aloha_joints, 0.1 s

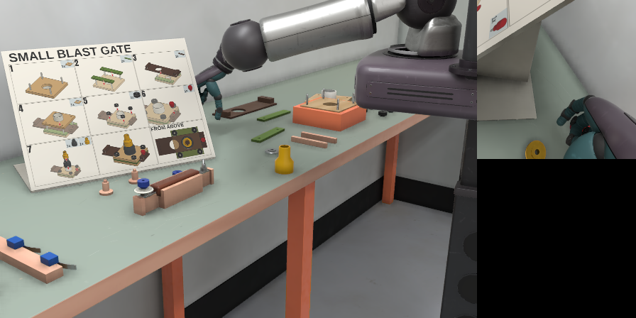R joints -22 105 -87 85 -38 -83 93, 633 -127 60, 0 0 -100, 94 35 0, 47, tips 15 4 124, 15 88 123, 6 44 74, -10 41 66, -22 39 59. Torso joints 836. Base. Camera -133 1173 448, 43 -84 -32, -89 -45 0
[-0.393, 1.832, -1.525, 1.481, -0.663, -1.454, 1.618, 0.49, 0.015, 0.004, 0.124, 0.015, 0.088, 0.123, 0.006, 0.044, 0.074, -0.010, 0.041, 0.066, -0.022, 0.039, 0.059, 0.836, 0.000, 0.000, 0.000]

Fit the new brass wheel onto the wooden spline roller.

[-0.385, 1.895, -1.480, 1.435, -0.602, -1.394, 1.596, 0.34, 0.016, 0.014, 0.109, 0.016, 0.078, 0.108, 0.006, 0.044, 0.074, -0.010, 0.041, 0.066, -0.021, 0.039, 0.059, 0.836, 0.000, 0.000, 0.000]
